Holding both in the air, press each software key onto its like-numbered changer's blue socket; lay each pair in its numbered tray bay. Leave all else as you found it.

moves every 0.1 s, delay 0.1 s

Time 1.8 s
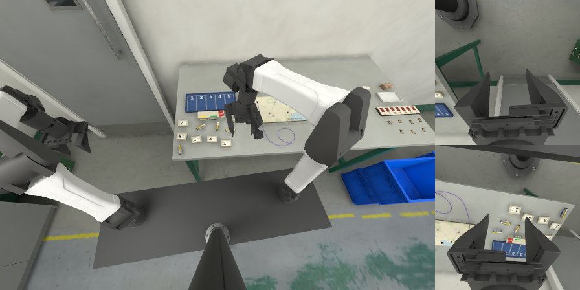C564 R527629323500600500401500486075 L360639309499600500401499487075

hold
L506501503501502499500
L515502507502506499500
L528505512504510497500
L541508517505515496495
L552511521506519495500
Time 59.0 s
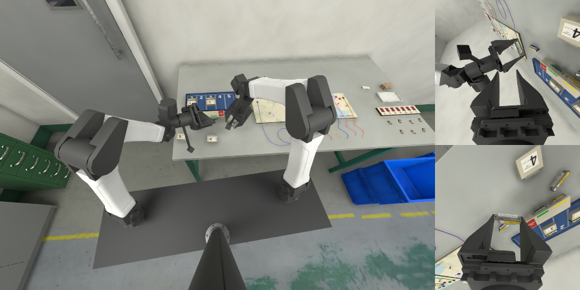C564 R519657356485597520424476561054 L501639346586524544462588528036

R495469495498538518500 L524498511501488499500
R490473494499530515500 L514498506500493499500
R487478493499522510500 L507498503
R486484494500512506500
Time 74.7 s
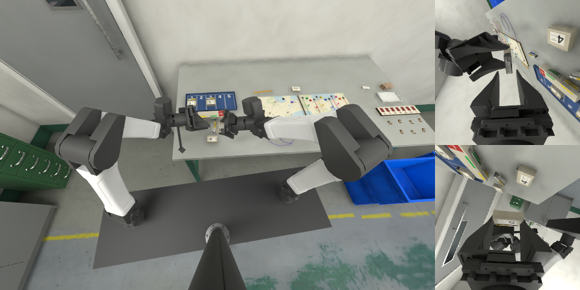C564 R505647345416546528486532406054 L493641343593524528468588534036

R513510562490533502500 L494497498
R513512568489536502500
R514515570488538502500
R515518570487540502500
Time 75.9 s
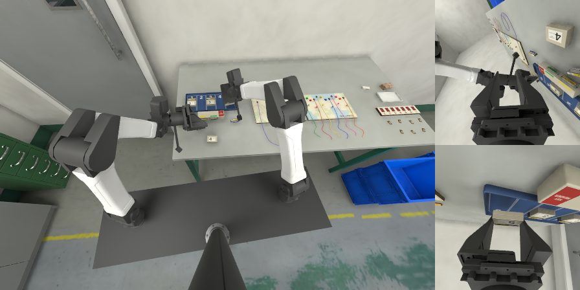C564 R521666406487571569402500482054 L490640342593523528468588534036

R505505515
R503501507499504500500
R501499504
hold
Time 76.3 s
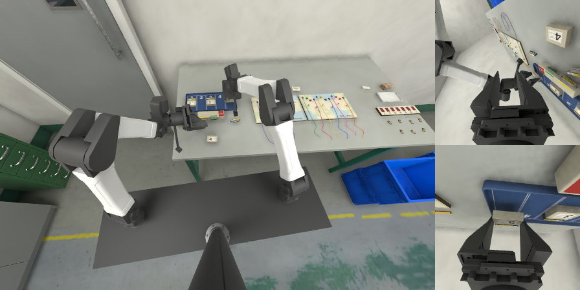C564 R523669412497575566400500496054 L490640342593523528468588534036

hold
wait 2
R501501505501500499500
R500504506
R500506508
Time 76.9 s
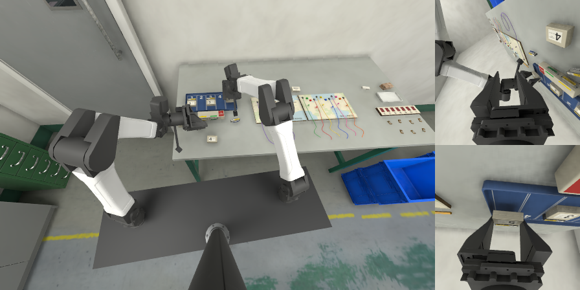C564 R523670412498575566400500496054 L490640342593523528468588534036

R501507509502500499500
R499507509
R500508508502500500505
R499506508
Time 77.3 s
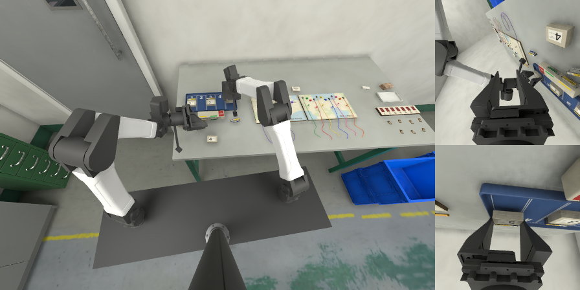C564 R523673413498575566400502495054 L490640342593523528468588534036

R499504507
R500502506
hold
hold
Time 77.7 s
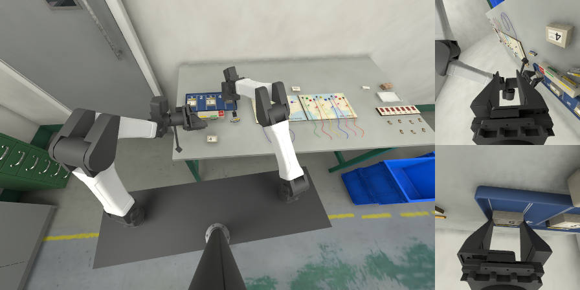C564 R522675415498575567400501496054 L490640342593523528468588534036

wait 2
R501502502500500500510
R501502502500500500503
R501499501
R501494497
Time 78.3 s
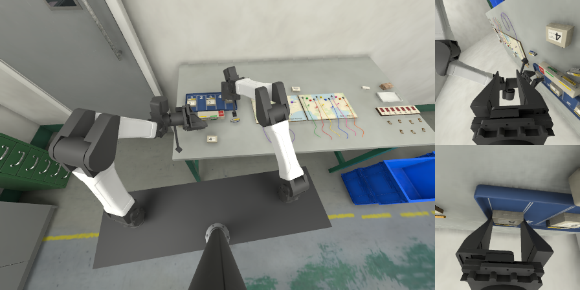C564 R522674415498574567400501496057 L490640342593523528468588534036

R500487493
R500478488
R493473480499498500500
R481471470497494499500
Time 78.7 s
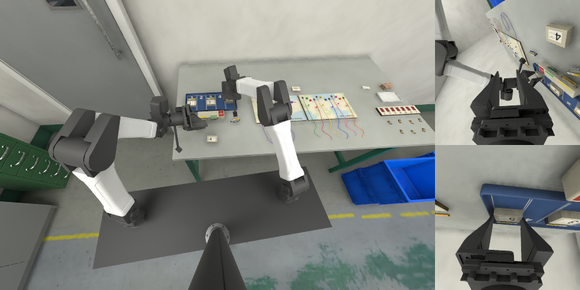C564 R522671412498575566400501495057 L490640342593523528468588534036

R468476461495489499507 L494494500500498500500
R457482454493486498500 L486487502500495500500
R452493450490484497507 L473474504500491500500
R451503446488483496500 L459460505500487500500
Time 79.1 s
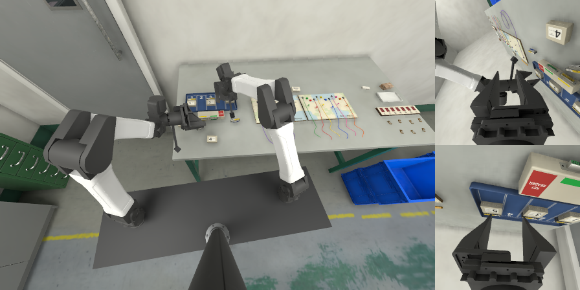C564 R510663400491579561402502483071 L487638343592523531466588533036

R451507442487483495504 L454454505500486500500
R447504443488482495500 L459458505501488500500
R446504445489482496500 L473472503500491500500
R447509447489482496500 L485486502
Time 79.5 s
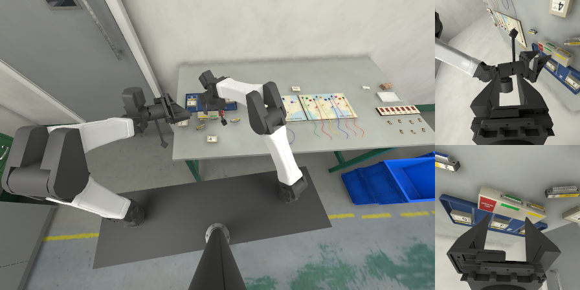C563 R493666381485588545407503463075 L474623345587523544462588529036

R457513453489485496500
R467514463491488497500
R478511473494492498500
R488506485
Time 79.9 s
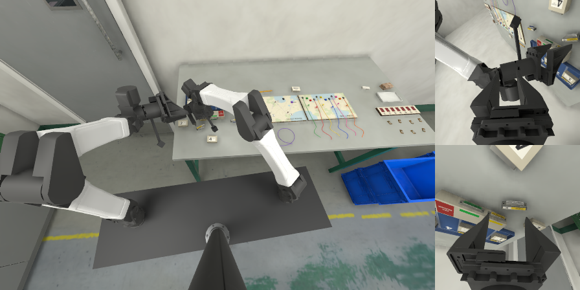C564 R479669366481593533415501448075 L471622345585524546461588527036

R495502494499498499500
hold
hold
hold
